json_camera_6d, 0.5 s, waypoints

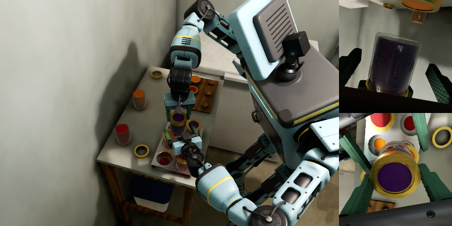R 36 17 1069, -2 67 75, -99 10 -11, 69. L 37 67 1098, -29 -56 77, -95 22 -20, 100. Base. Camera 1054, 1 -67 -74
{"right": {"position": [0.036, 0.017, 1.069], "rotation": [0.149, 0.739, -0.656, -0.989, 0.098, -0.114], "gripper": 0.069}, "left": {"position": [0.037, 0.067, 1.098], "rotation": [0.052, 0.798, 0.601, -0.955, 0.216, -0.204], "gripper": 0.100}, "base": [0.000, 0.000, 0.000]}

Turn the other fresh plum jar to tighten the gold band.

{"right": {"position": [0.029, -0.022, 1.185], "rotation": [0.508, 0.651, -0.564, -0.861, 0.367, -0.352], "gripper": 0.058}, "left": {"position": [0.075, 0.153, 1.021], "rotation": [0.048, 0.799, 0.600, -0.960, 0.203, -0.193], "gripper": 0.100}, "base": [0.000, 0.000, 0.000]}
